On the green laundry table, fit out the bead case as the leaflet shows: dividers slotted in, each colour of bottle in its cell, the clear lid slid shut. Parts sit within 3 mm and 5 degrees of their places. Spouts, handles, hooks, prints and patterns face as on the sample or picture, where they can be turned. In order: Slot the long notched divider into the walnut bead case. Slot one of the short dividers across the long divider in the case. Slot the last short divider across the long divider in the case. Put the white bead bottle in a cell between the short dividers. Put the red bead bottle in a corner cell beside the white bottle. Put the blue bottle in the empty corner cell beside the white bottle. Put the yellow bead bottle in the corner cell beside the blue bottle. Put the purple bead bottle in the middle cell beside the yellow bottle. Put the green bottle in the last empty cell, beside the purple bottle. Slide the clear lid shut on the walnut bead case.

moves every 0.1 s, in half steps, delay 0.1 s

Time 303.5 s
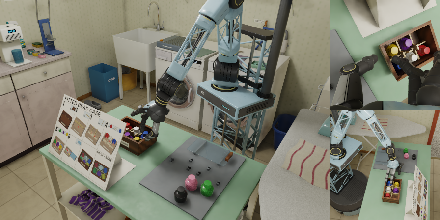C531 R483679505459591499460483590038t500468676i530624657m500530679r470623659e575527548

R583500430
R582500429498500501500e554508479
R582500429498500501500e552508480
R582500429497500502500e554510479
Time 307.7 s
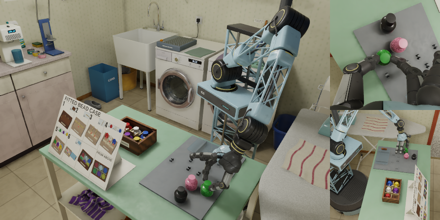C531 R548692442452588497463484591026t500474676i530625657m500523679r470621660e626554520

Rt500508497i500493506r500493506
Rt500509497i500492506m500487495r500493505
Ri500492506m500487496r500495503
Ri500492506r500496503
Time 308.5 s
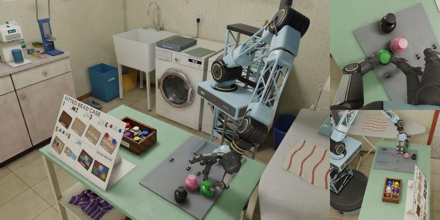C531 R548691442452588497463483591024t500475676i530606671m500522678r470604672e626553520

R500444503i500492504r500495503
R495422506
R476412522i500496502r500495502
R452422540i500496502r500498501
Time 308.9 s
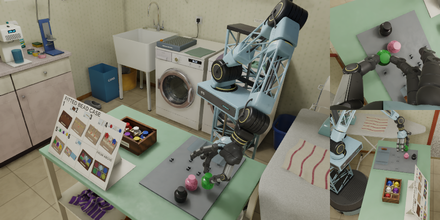C531 R546677444453588496463484591024t500475676i530598675m500522678r470599675e624545528

R432450559501502502500
R418478571501504502500r500497501
R413494575501504502500i500499500r500498501
R412496576
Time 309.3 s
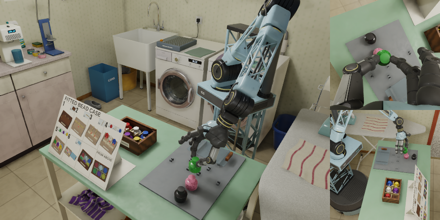C531 R531670458452588497464483592024t500475676i530594677m500522678r470596676e617538534

R415498576501502502500r500499500e457480516
R413498575502504503500e456482514
R413498575e457484512
R413498575501504502500e459486512
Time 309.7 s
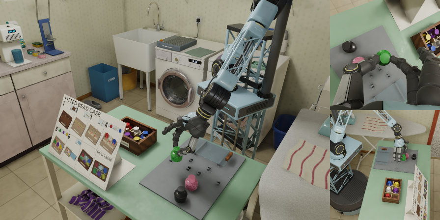C531 R513670474451587499466482592024t500475676i530594676m500522678r470594676e608533538

R415498576e457488512
R413498575501504502500e454488511
R413496575
R415498576501504502500
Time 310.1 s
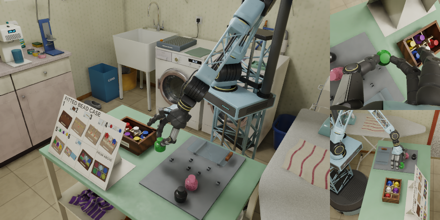C531 R495670490451587500468481593024t500475676i530594676m500522678r470594676e598530541

R415498576
R413498575501502502500
R413498575501502502500
R413496575502504503500
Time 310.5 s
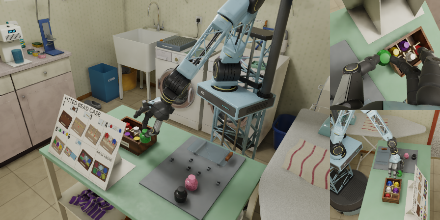C531 R477670506450587502470481593024t500475676i530594676m500522678r470594676e586529543

R415496574
R415496574500504503500
R413498575e432496525
R413498575501502502500e430498526
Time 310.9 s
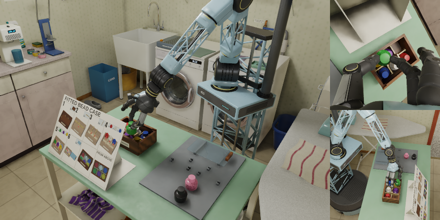C531 R459669522449586503472480594024t500475676i530594676m500522678r470594676e573528547

R422502569501502502500e435502522
R434506560e445506515
R455510540501502502500e460508506
R474512522
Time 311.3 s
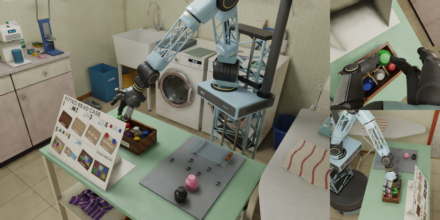C531 R445671534449586505473479594024t500475676i530594676m500522678r470594676e561529551

R491508509
R500502503
hold
hold
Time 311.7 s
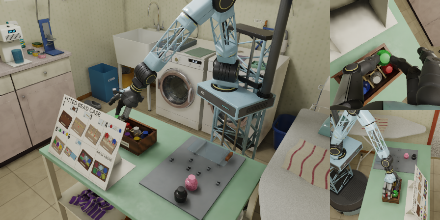C531 R444672535449586505474479594024t500475676i530594676m500522678r470594676e559530551

R500500500
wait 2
R500508500498500501500t500507498m500489497
R500520500m500491497
R500536500498500501500t500506498i500501500r500501500
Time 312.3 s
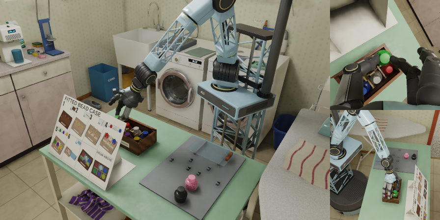C531 R444673535448585505474479594025t500475676i530594676m500523678r470594676e559531549

R502548499i500503499m500492497r500503499
R502554499t500505499i500504498r500504498
R500554500i500505498r500505498
R500544500i500505497m500493498r500505497
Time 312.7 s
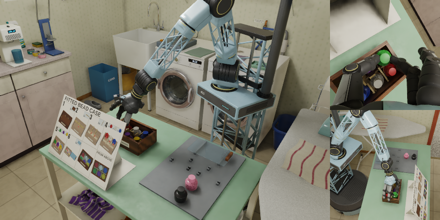C531 R444683535448585504474479594025t500475676i530597675m500523678r470598675e554536543

R500532500i500505498r500504498
R501522502i500504498r500503498
R500514500i500503498r500503498
R500508500
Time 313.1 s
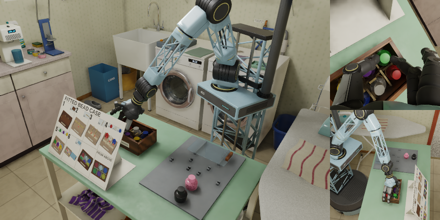C531 R444690535448585504474479594025t500474676i530603672m500523678r470602673e552540539

hold
Ri500502499r500502499
hold
Rt500504499m500495499
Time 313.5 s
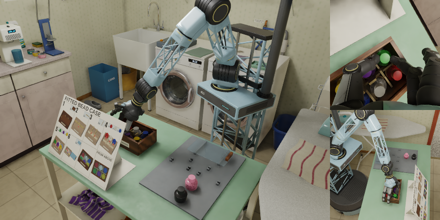C531 R444691535448585504474479594025t500474676i530605671m500523678r470605671e551540539

R500500500t500501500i500499500m500498500r500499500
R502502499t500499500i500498501m500501500
hold
Rt500499500
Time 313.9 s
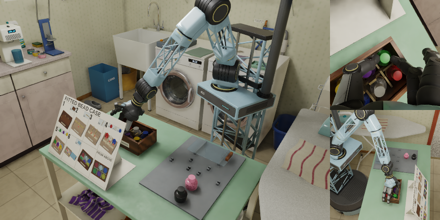C531 R444691535448585504474479594027t500474676i530604671m500524679r470604671e551540539

Rt500498500m500501500
Rt500497500m500502500
R500496500t500498500
R503492500m500501499
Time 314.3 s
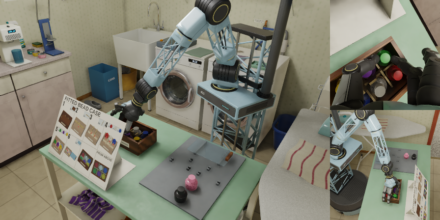C531 R444691535448585504474479594031t500472677i530604672m500526679r470604671e552540539

R507484503
R511476505i500504498r500504498
R515462507i500512492r500510494
R516454506i500515490m500499500r500512493
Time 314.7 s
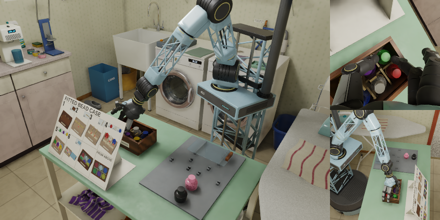C531 R446687536448585504474479594032t500471677i530606671m500527678r470606670e555536542

R511458502t500501499i500514490r500512492
R503470500i500510492r500510493
R498484501i500506495r500508493
hold
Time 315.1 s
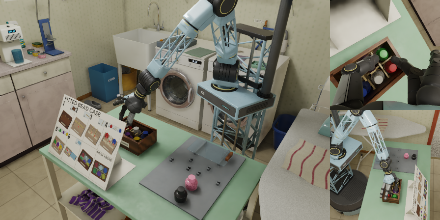C531 R448679536448585504474479594030t500472676i530622659m500526678r470621661e559532546

Ri500502498r500503497
hold
hold
hold
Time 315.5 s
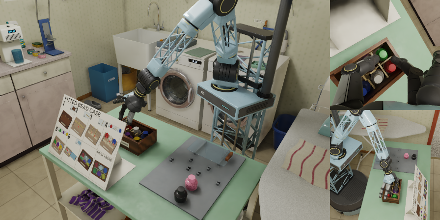C531 R448679536448585504474479594030t500472676i530624657m500526678r470625657e559532546

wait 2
R512500496500498500500
R526502491502496499500t500503500i500498502m500495499r500498502
R550502484503494498500t500501500i500501500m500499500r500501500
R571502476506492498500i500501500m500498500r500500501
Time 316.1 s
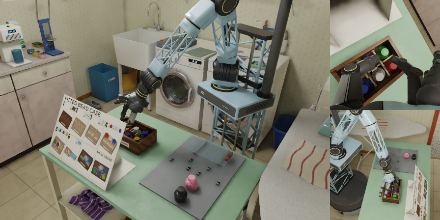C531 R453680534449586504471479593026t500474676i530624657m500523678r470624657e563532545

R592502470506490498500t500503499i500496504m500495499r500495504e567490491
R603504468506488498500t500501500i500499501m500499500r500499500e567486501
R603504468508488497500t500503499i500498502m500496499r500497502e565486508
R603506465508488497500t500500501i500502498m500502501r500504497e563488509
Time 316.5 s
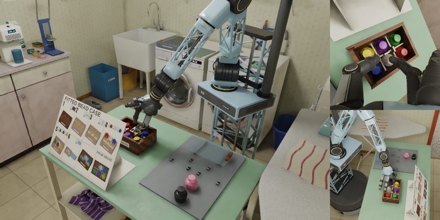C531 R473680528449586504463475590023t500475675i530623659m500521677r470622659e578529544

R603506465506488495500i500502498e565490508
R601504469506488495500t500499501m500503501e565492508
R603504468506488495500i500503497e564492510
R605504464508488497500e559492517
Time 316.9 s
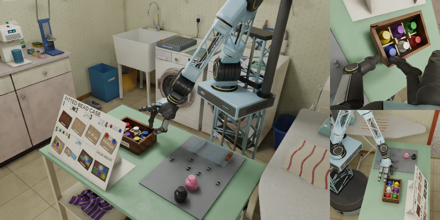C531 R494681520451587503455472585025t500475676i530622659m500523678r470625657e592527546

R606506466508488497500e552490521
R606504466508488497500
R606504466506488495500
R607504464506486495500
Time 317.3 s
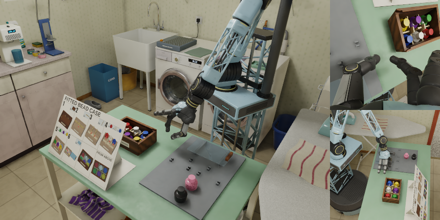C531 R516682512452588503448468579025t500475676i530622659m500523678r470625657e604526549

R606504466506486495500
R606504466509488496500
R606504466509488496500
R606506466506488495500e518496514
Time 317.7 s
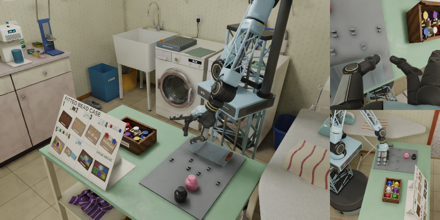C531 R539682505453588504440465572025t500475676i530622659m500523678r470625657e613526553

R606504466506488495500e503494515
R606504466506486495500e494494509
R606504463506486495500e495496504
R606504466506488495500e498500497
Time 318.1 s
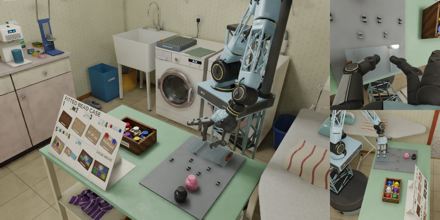C531 R561683497455589504433463564025t500475676i530622659m500523678r470625657e614525555

R597506467506490495500e503506490
R583512472506490495500e507510485
R559516479505492496500e509512481
R533516488e510510483
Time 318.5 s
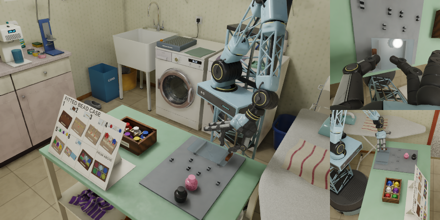C531 R578686491456590505428462558025t500475676i530622659m500523678r470625657e616527552

R514512495500498497500
hold
hold
hold
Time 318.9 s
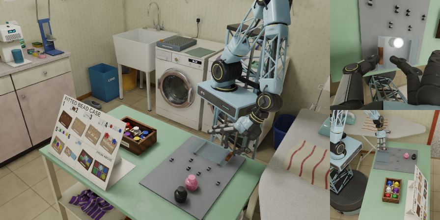C531 R580687490457590505427462557025t500475676i530622659m500523678r470625657e617528551

hold
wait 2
R500508500
R501520502
R503532500
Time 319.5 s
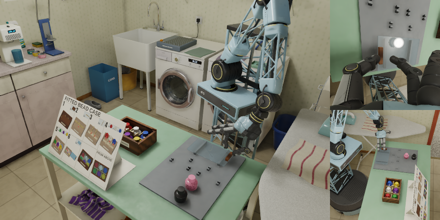C531 R580688490457590505427462557025t500475676i530622659m500523678r470625657e618528549

R503540500
R500536500
R500526500
R500512500
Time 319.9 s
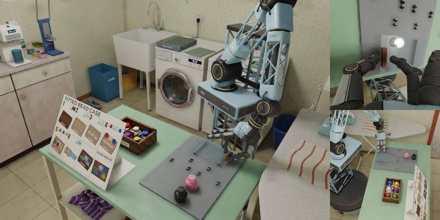C531 R581696490457590505427462557025t500475676i530622659m500523678r470625657e621532544

hold
hold
hold
Rt500504500i500503498m500496500
Rt500505500m500495500
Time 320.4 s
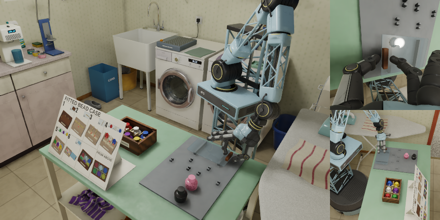C531 R581697490457590505427462557025t500475676i530622659m500523678r470625657e621533543

Rt500506500m500495500
Rt500506500m500495500
Rt500505500m500495500
Rt500505500m500498500
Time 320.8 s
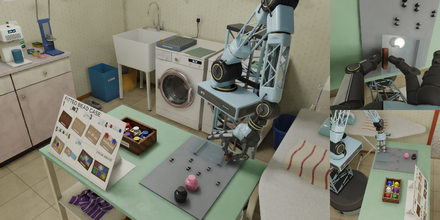C531 R581697490457590505427462557014t500481676i530624657m500518678r470625657e621533543

Rt500505498i500499501m500492497r500499501
Rt500515493i500494505m500476488r500496503
Rt500524487i500493506m500462478r500492506
Rt500526486i500492506m500459476r500492506
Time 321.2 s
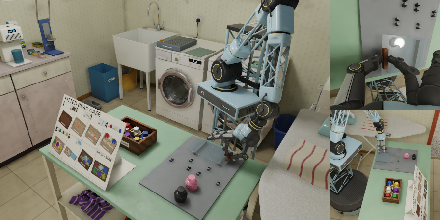C531 R581697490457590504427462557009t500484675i530620661m500516678r470621660e621533543

Rt500526487i500492506r500492506
Rt500525487i500492506r500492506
Ri500492505r500492505
Ri500492505r500492505
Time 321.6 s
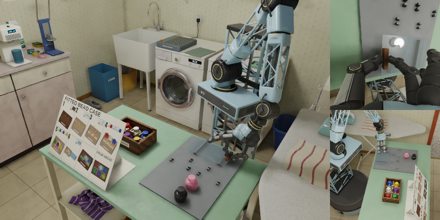C531 R581697490457590504427463557008t500484675i530611667m500516677r470611667e621533543

Ri500492505r500492505
Ri500492505r500492505
Ri500492505r500492505
Ri500492504r500492504
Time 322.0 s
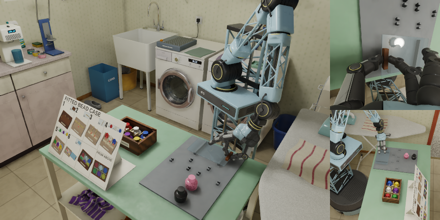C531 R581697490457590504427463557008t500484675i530601673m500516677r470602673e621533543

hold
hold
R500486503i500498501r500497501
R498472501
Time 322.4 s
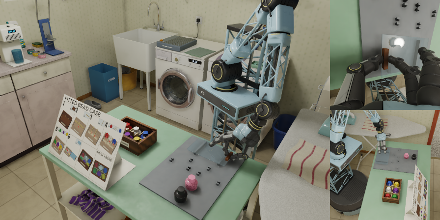C531 R581696490457590504427463557008t500484675i530596676m500516677r470596676e621532544

R493452500
R482438498
R448448493501500502500
R414470490502502503500
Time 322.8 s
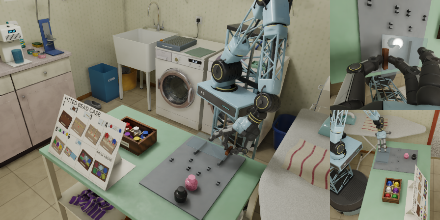C531 R576685490457590504427463557008t500484675i530595676m500516677r470594676e615527551

R395490487504502505500
R393494486504502505500
R395494487
R392494487502502503500
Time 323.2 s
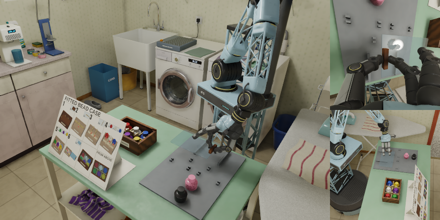C531 R554684487456590506428461557008t500484675i530595676m500516677r470594676e607528547

R393494488504502505500
R396494486502502506500
R406498489
R419502490501502504500e468514473
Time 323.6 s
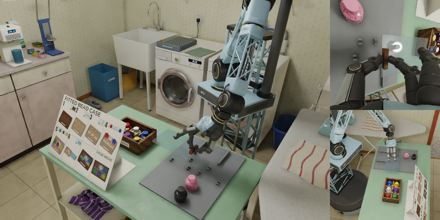C531 R532684485455589508429459558008t500484675i530595676m500516677r470594676e599530542

R446508494
R472512495
R492508499
hold
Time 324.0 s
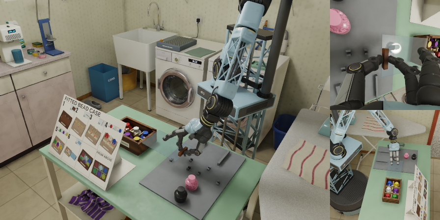C531 R524686484454588509430458558008t500484675i530595676m500516677r470594676e595532538

hold
hold
R501498502501500502500
hold
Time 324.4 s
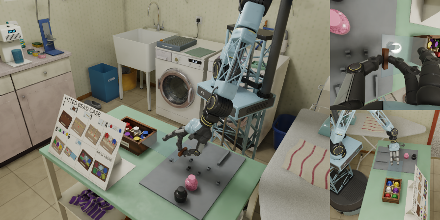C531 R524686484454588509430458558008t500484675i530595676m500516677r470594676e596532538

hold
R500500500501500502500
hold
hold
R498498501500498500500
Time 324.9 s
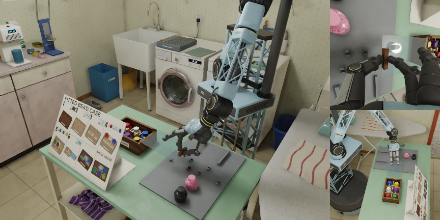C531 R524686484454588509431457558008t500484675i530595676m500516677r470594676e596533537

R492498503497494500500
R483498510
R476498518499498498500
R477498516496498495500
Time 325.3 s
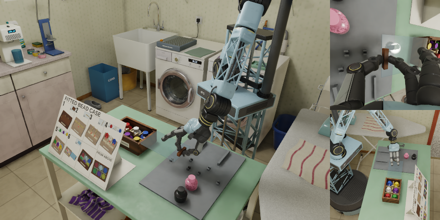C531 R522686486454589507429459557008t500484675i530595676m500516677r470594676e594531539

R481498514494498492500
R478498518
R472498520
R476498518
